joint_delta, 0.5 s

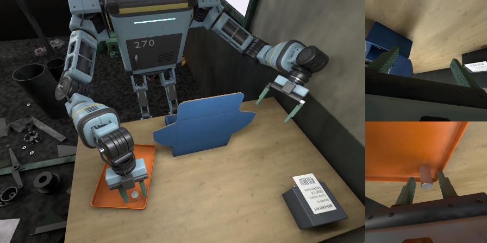R joints 84 21 -52 61 43 -77 28, 710 -228 888, 42 0 -91, -2 100 0, 47. L joints 74 41 -21 77 78 -97 -49, 602 334 999, 24 -53 -81, 91 41 0, 110. Torso joints 444. Base. Camera 907 -151 1483, -58 22 -78, 33 95 3

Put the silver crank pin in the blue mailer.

R500500500500500501500462 B500500500
